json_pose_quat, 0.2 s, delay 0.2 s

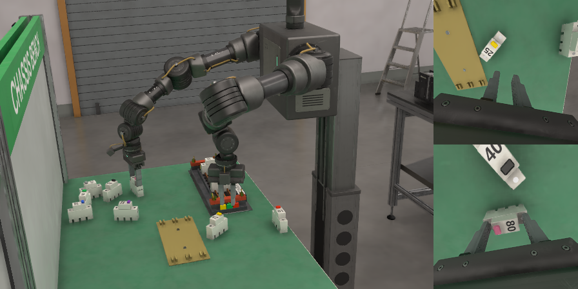R 640 -172 58, -1 0 -100, 34 -94 0, 62. L 351 260 142, 0 0 -100, -94 33 0, 24. Base. Camera 601 1718 895, -14 -92 -35, -99 17 -4
{"right": {"position": [0.640, -0.172, 0.058], "rotation": [0.000, -0.985, -0.171, 0.003], "gripper": 0.062}, "left": {"position": [0.351, 0.260, 0.142], "rotation": [0.000, -0.579, 0.816, 0.000], "gripper": 0.024}, "base": [0.000, 0.000, 0.000]}

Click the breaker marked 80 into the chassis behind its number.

{"right": {"rotation": [0.000, -0.985, -0.172, -0.001], "gripper": 0.033}, "left": {"rotation": [0.001, -0.578, 0.816, 0.000]}}
